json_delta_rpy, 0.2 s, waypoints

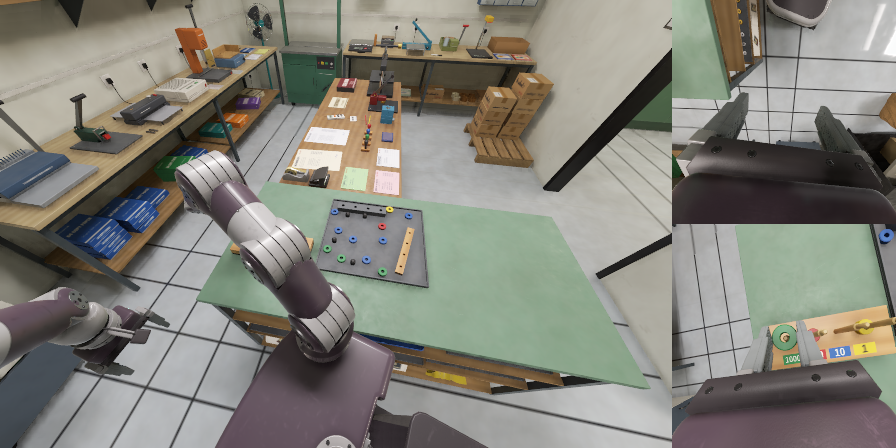R 531 -435 193, 13 -56 -82, -97 -23 0, 35. L 434 13 212, 0 0 -100, -11 99 0, 94. Base. Head -65 50. Camera -24 -71 802, 27 -58 -77, -90 -43 0

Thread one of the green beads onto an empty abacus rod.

{"right": {"position": {"x": 1.3, "y": 0.8, "z": -40.5}, "grip": 0.00}, "left": {"position": {"x": 0.2, "y": -0.1, "z": -0.1}, "rotation": {"roll": 0.5, "pitch": 0.2, "yaw": -0.5}}, "base": {"forward": 0.0, "left": -0.1, "turn_left": 0.0}, "head": {"pan": 0.6, "tilt": 0.0}}
